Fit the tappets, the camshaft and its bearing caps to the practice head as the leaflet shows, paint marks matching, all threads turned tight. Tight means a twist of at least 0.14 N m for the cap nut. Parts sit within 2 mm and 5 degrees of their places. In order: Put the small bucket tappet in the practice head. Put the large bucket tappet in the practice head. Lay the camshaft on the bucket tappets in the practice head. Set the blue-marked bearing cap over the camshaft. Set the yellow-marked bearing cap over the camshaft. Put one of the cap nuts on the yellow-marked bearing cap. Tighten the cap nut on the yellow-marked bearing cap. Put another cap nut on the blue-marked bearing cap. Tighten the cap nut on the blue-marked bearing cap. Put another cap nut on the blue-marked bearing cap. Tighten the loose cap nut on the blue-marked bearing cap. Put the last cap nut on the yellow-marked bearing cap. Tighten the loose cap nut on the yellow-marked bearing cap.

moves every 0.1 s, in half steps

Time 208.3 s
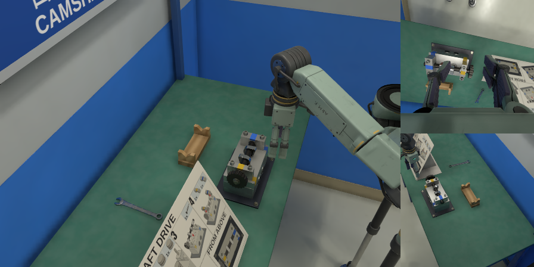C541 R548669436500600500481500402070e601637369

done
